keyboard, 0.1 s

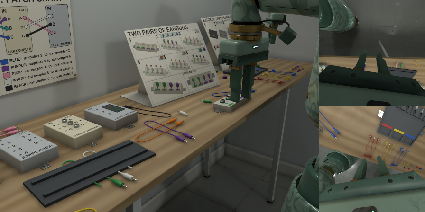R 506 216 1420, -1 100 -1, 9 1 100, 32. L 178 215 647, 1 100 -1, -77 0 -64, 29. Base. Camera 405, 0 35 94, 100 0 0

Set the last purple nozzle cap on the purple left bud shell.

R> a17 f9 w5 q7
